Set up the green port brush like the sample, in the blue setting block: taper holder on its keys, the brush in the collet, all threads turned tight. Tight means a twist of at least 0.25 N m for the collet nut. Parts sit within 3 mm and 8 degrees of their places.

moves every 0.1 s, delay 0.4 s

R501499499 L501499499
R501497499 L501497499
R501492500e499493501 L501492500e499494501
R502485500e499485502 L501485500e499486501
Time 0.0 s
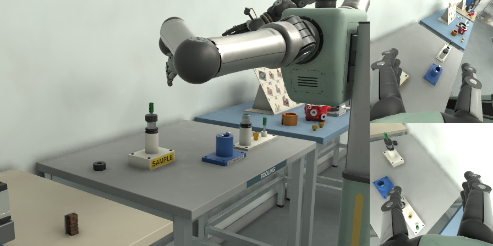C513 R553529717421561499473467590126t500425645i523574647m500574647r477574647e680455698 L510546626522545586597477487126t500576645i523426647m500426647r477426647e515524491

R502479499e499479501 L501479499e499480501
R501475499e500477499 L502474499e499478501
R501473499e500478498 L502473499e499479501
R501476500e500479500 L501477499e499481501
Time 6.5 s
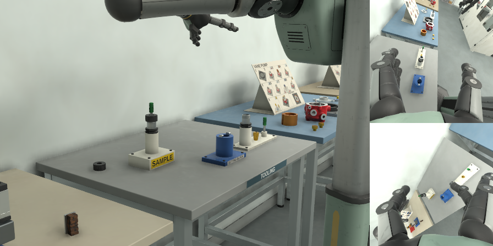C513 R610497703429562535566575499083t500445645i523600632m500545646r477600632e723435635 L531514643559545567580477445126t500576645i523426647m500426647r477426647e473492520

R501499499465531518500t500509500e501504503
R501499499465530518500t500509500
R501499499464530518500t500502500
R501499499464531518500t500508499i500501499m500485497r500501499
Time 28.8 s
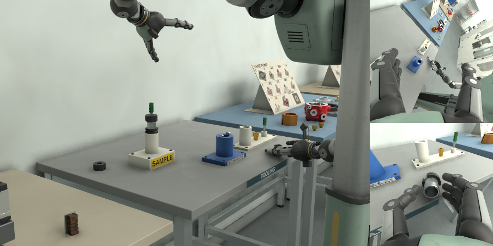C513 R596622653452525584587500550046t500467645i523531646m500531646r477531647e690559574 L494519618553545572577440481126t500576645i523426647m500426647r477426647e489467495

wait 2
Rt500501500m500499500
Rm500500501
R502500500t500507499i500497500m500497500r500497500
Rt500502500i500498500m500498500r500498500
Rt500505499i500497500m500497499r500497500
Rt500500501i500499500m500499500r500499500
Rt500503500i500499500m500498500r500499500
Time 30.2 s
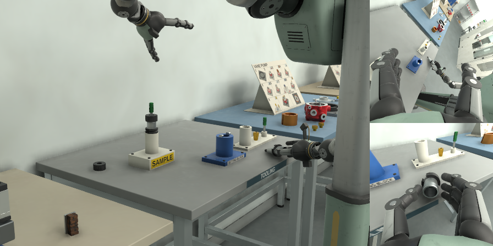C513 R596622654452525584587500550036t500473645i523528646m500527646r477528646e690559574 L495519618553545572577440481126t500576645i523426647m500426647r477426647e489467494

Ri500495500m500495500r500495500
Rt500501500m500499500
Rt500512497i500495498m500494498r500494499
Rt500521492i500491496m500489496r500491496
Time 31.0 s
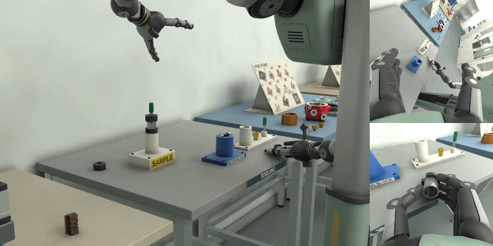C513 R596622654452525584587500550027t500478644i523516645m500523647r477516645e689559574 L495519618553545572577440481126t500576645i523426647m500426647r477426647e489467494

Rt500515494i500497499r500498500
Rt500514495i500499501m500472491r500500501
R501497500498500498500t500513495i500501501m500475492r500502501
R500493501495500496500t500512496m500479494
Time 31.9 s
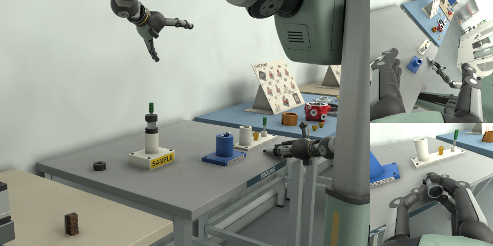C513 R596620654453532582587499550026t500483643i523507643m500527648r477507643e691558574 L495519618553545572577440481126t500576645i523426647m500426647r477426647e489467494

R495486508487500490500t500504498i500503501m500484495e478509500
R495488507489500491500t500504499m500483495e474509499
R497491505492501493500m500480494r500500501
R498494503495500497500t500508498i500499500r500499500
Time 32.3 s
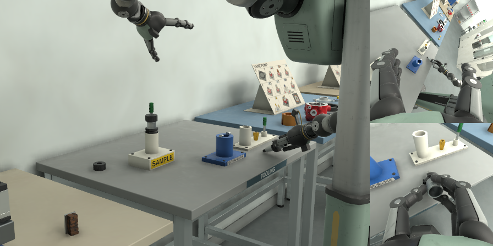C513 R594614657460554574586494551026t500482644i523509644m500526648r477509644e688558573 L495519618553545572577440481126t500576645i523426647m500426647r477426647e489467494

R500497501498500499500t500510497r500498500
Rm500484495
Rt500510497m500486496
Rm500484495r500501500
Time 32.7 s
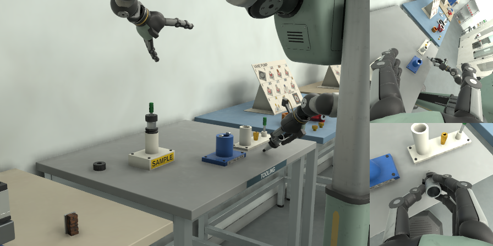C513 R591610659468569565585491552027t500479645i523511645m500523648r477511645e679561572 L494519618553545572577440481126t500576645i523426647m500426647r477426647e489467494

R501499499t500516494i500497499m500480493r500497499
Rt500521492i500494498m500478492r500495498
hold
Rt500521491m500476491r500495498
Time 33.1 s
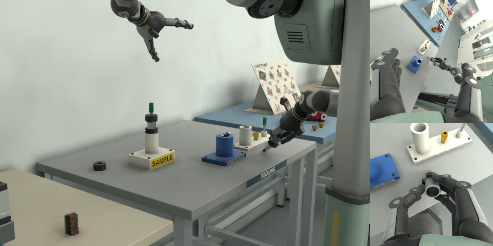C513 R592610659468570564585491552027t500479645i523510644m500523648r477510645e679562572 L495519618553545572577440481126t500576645i523426647m500426647r477426647e489467494

Ri500497499m500473490
Rm500472489r500497499
Rr500499500
hold
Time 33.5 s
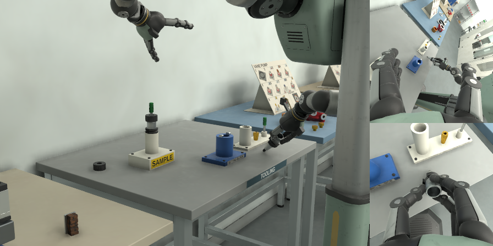C513 R591610659468570564585491552025t500482645i523505643m500525648r477506643e679562572 L494519618553545572577439481126t500576645i523426647m500426647r477426647e489467494

hold
R502498499
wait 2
R501497499m500471489
R501494499
R501493499
R502494499
R502496499
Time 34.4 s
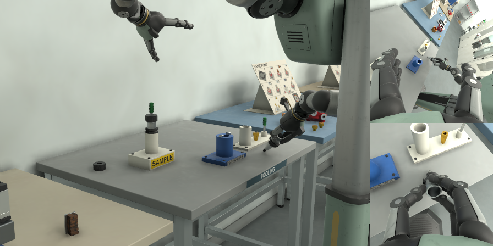C513 R592610659468570564585491552025t500482645i523503642m500525648r477505643e679562572 L495519618553545572577439481126t500576645i523426647m500426647r477426647e489467494

hold
hold
R502498501501496499500m500470488r500501501
R503498501502492497500
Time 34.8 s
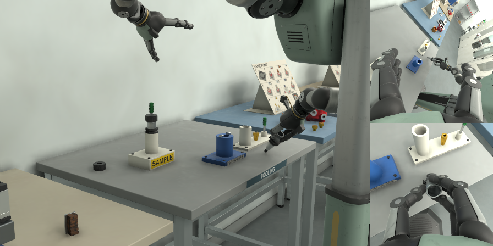C513 R591608659468570564585491552025t500482644i523503642m500525648r477504643e678561571 L494519618553545572577439481126t500576645i523426647m500426647r477426647e489467494

R505498502503488495500
R506498503504485494500
R505498503504484494500
R505498503504484494500
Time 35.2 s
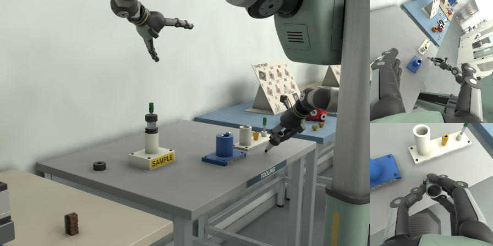C513 R592608659466570563581488557025t500482644i523503642m500525648r477505643e681561573 L494519618553545572577439481126t500576645i523426647m500426647r477426647e489467494

R505498503504483493500
R504498503504484493500
R504498503505484494500
R505497503505483495500e528491531
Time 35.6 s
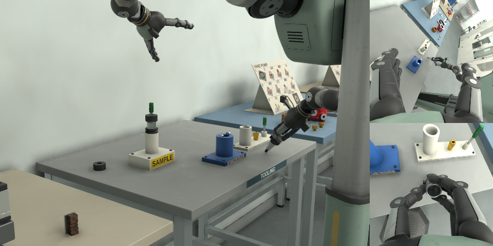C513 R593608661459570558564477573025t500482644i523503642m500525648r477505643e692561582 L495519618553545572577440481126t500576645i523426647m500426647r477426647e489467494

R505497504504483495500e528490534
R505497504505483495500e523489532
R504498503505483495500e521488531
R504497504505484495500
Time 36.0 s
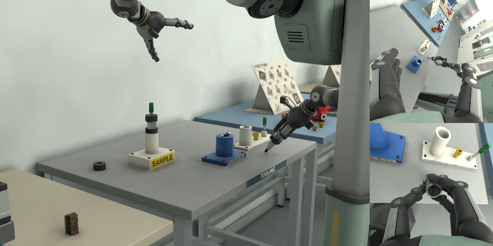C513 R594608662452571552541466585025t500482644i523503642m500525648r477505643e703558594 L494519618553545572577439481126t500576645i523426647m500426647r477426647e489467494

R504497504505484495500
R504497503505483495500
R504498504505483496500
R504498504505483496500i500501501m500469487r500501501
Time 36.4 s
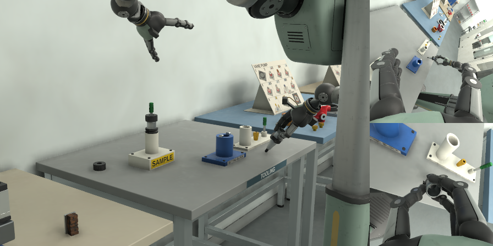C513 R596607664446572544516457589025t500482644i523503642m500525648r477505643e711553608 L495519618553546572577440481126t500576645i523426647m500426647r477426647e489467494

R503497504506483496500 L502499499
R503497504506483496500
R503497503505483496500
R503497504505484496500t500519492i500499499
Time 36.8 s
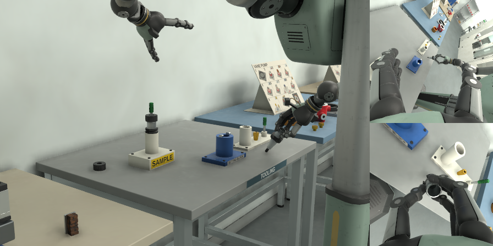C513 R597607666441573535489450586025t500482644i523503642m500525648r477505644e716548621 L495519618553546572577439481126t500576645i523426647m500426647r477426647e489467494

R502497503506483497500
R501496502506483497500
R501494501505483496500
R500493500504484496500
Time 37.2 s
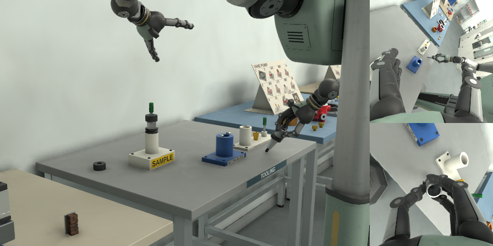C513 R598607667438574525465445576025t500482644i523504643m500524648r477505644e718543631 L495519618553546572577440481126t500576645i523426647m500426647r477426647e489467494

R499493498502487496500
R499493497501490497500i500501501
R500495498501494499500
hold
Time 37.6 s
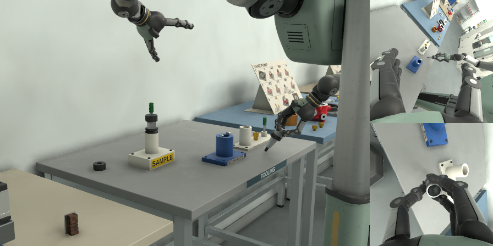C513 R598605668437576515444442560025t500482644i523503642m500524648r477505644e717539640 L495519618553546572577440481126t500576645i523426647m500426647r477426647e489467494

hold
hold
R500495498500496500500t500519493i500499499m500469486
R498492497501492499500
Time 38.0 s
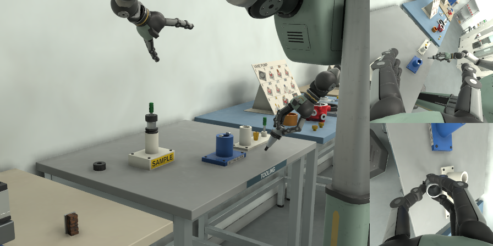C513 R597604667438578510437444553025t500482644i523504643m500524648r477505644e716539644 L495519618553546572577440481126t500576645i523426647m500426647r477426647e489467494

R496490496501488497500
R496489494501484496500i500501500
R495488494501482496500
R495488494502482496500
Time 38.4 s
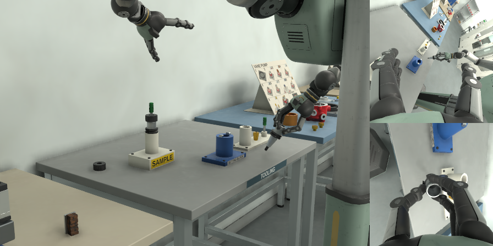C513 R596603667439579506433444549025t500481645i523503643m500524648r477505644e715538646 L495519618553546572577440481126t500576645i523426647m500426647r477426647e489467494

R495488494502483497500
R494488494501483497500
R493488495501482496500
R491487496502482496500e471496527
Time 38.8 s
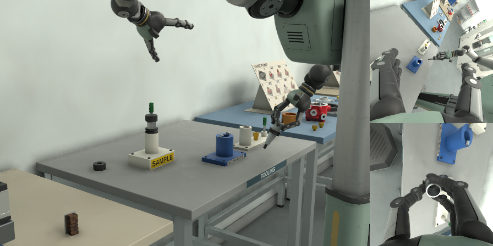C513 R594599664444583493420448529025t500481645i523504642m500524648r477505644e707539655 L495519618553546572577440481126t500576645i523426647m500426647r477426647e489467494

R483482495503483498500e470490531
R475476494505483501500e467486532
R470475495505483502500e463483533
R468476496505484502500e460481531
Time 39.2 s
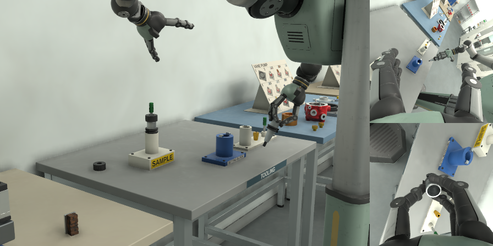C513 R591594662452586481412452505025t500481645i523504642m500524648r477505644e697538664 L495519618553546572577440481126t500576645i523426647m500426647r477426647e489467494

R467476497505484502500e458478529
R467476497505484502500e457475526
R467477497505484502500e457473523
R467478497506484502500e457468521
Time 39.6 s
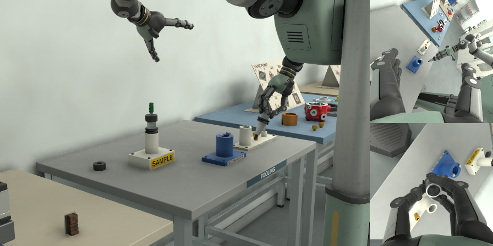C513 R578585660457587476415452479025t500481645i523504642m500524648r477505644e681532678 L495519618553546572577440481126t500576645i523426647m500426647r477426647e489467494

R467481495506484502500e458468517
R468485494505483502500e457469512
R477491495505483500500e462470508 Le499504500
R488495497505483497500e467471506
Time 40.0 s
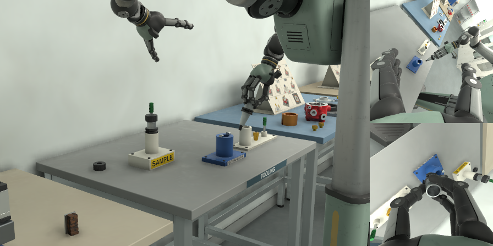C513 R563576658461588473424453455025t500481645i523504642m500524648r477505644e662520688 L494519618553546572577439481126t500576645i523426647m500426647r477426647e489467494

R494497498505484496500e469472503
R494497498505484496500e469471501
R494498498504484496500i500501501m500470487e467471499
R493498497504484495500e467474495
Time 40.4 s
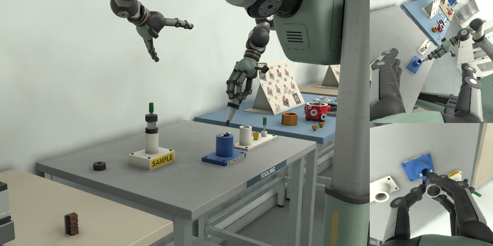C513 R552572656470591471438458433025t500481645i523504642m500524648r477505644e645506692 L494519618553545572577439481126t500576645i523426647m500426647r477426647e489467494

R493498497505483495500e465474492
R493499496505483496500e466471491
R493500496505484496500e466472488 Le498505501
R493499496505484496500e464474484 Le498504501
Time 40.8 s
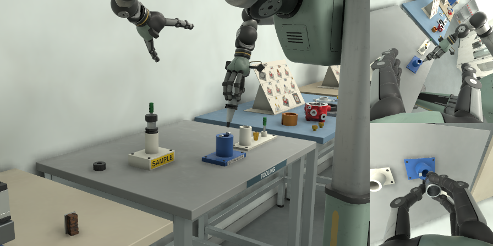C513 R548572655484594471454467417025t500481645i523505643m500524648r477505644e631494691 L495519618553546572577440481126t500576645i523426647m500426647r477426647e489467494

R494499496505484495500e465474481
R495500496505484495500e466479479
R493500496505484496500e468485478
R493500497505484496500e470490478
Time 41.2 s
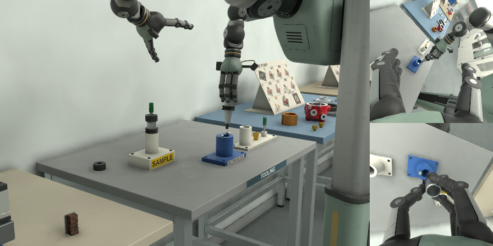C513 R545573654497597477476477406025t500481645i523505643m500524648r477505644e616482685 L494519618553545572577440481126t500576645i523426647m500426647r477426647e489468494

R496500497504488497500e476495481
R498499498503492498500e484495486
R501499498501495499500
R502498499
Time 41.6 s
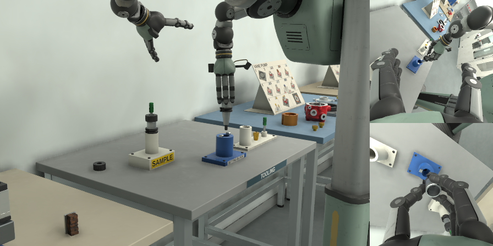C513 R541574652509598485499485401025t500481645i523505643m500524648r477505644e603475676 L494519618553545572577439481126t500576645i523426647m500426647r477426647e489468494

hold
hold
R503502501503502502500
R505508502505503504500
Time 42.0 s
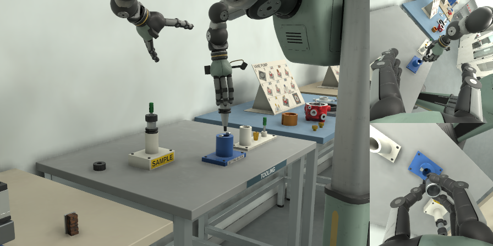C513 R540575652513598488507487401025t500481645i523505643m500524648r477505644e599474672 L494519618553545572577439481126t500576645i523426647m500426647r477426647e489469494

R506515502503502504500
R504521502501501502500
R503524501
R501523499
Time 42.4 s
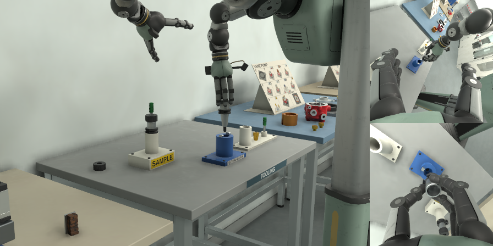C513 R541576653510599491505490401025t500481645i523505643m500524648r477505644e600474673 L494519618553545572577439481126t500576645i523426647m500426647r477426647e489468494

R501521499
R501517499
R502512500
R502507500i500499500r500501500
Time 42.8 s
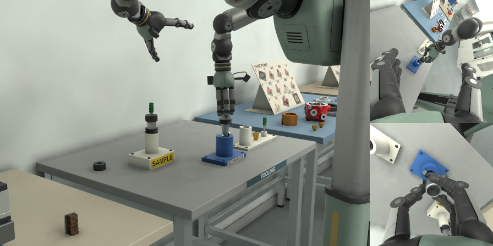C513 R542588653508599492504492400025t500481645i523505643m500524648r477506644e600482674 L495519618553546572577440481126t500576645i523426647m500426647r477426647e489469494

R502506499
R502506499
hold
R501499500
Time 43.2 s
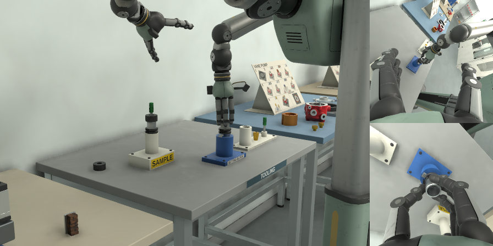C513 R542595653508599492504492400025t500481645i523505643m500524648r477506644e599486674 L494519618553545572577439481126t500576645i523426647m500426647r477426647e489468494

hold
hold
R502500500t500516493m500476491r500501500
Rt500509498i500511504m500480494r500510503
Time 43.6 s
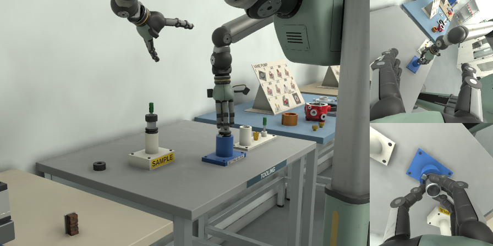C513 R542597653508599492504492400025t500481645i523504644m500524648r477506644e599488673 L495519618553545572577440481126t500576645i523426647m500426647r477426647e489468494

Rt500486506i500538509m500505503r500536508
Rt500459505i500574500m500528503r500576497
Rt500455502i500577489m500541501r500582484
Rt500457496i500561479m500542496r500554483
Rt500471494i500533482m500528495r500523488
Rt500483495i500515489m500514496r500512491
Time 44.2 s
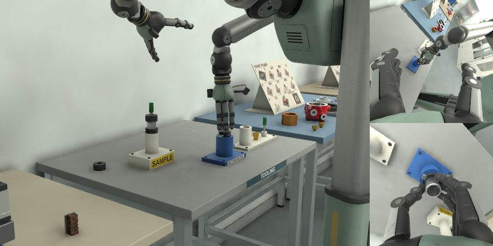C513 R542597653508599492504492400043t500470650i523539653m500530651r477540652e599488673 L495519618553545572577440481126t500576645i523426647m500426647r477426647e489469494

Ri500507494r500508494
R501497499t500498498m500500499r500508494
R500486497502500501500t500503499m500495500
R500474496504501501500t500507499m500492500
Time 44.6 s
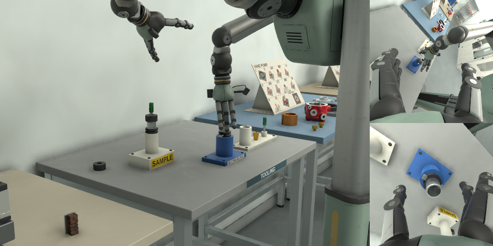C513 R542597653508599492504492400126t500428647i523599632m500572648r477594635e599488673 L495519618553545572577439481126t500576645i523426647m500426647r477426647e489469494

R503469499505505501500t500509499m500490500e502478501
R505470503504509500500t500510499m500490499
R507481507501512499500t500509499m500490499
R509493510498516499500t500507500m500490500
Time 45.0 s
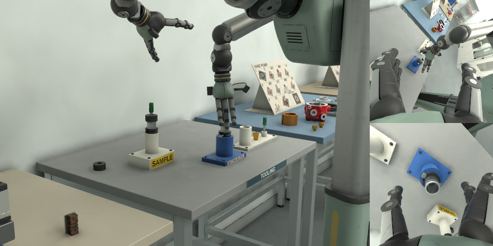C513 R541591653507600495503495400121t500430646i523600631m500568647r477602629e600484674 L494519618553545572577439481126t500576645i523426647m500426647r477426647e489469494

R510499513496518499500t500506500m500489500
R511501515496518498500t500506500m500489500
R511502515496517498500t500507500m500488500
R511502514497517499500t500508500m500489500
